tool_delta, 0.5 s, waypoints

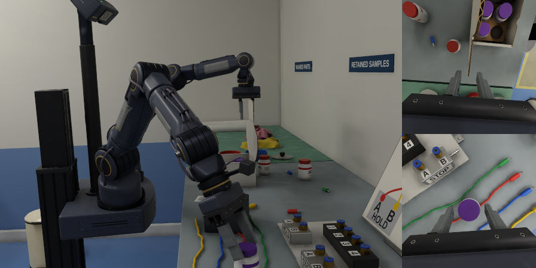R 73 351 769, 38 90 -21, -48 1 -88, 62. L 181 191 1656, 0 100 -7, -100 0 -1, 30. Base. Camera 429, -1 15 99, 100 4 0

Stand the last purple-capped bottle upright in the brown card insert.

R501500500500500501474 L500500500
